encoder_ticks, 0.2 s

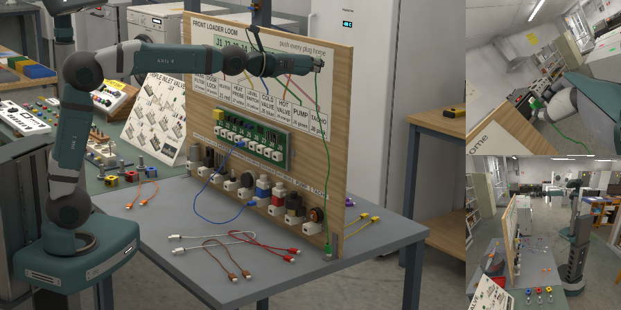R joints -42 4 91 5 81, 518 463 611, 17 96 -24, 98 -17 2, 5, tips 17 32 125, 18 60 126, 6 45 63. Torso joints 668. Base. Camera 1172 -1227 995, -44 83 -33, 88 47 -1
1569,2096,3080,2107,2968,5,17,32,125,18,60,126,6,45,63,668,0,0,2048

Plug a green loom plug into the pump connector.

1569,2096,3079,2109,2968,0,20,52,119,19,41,119,6,45,63,668,0,0,2048
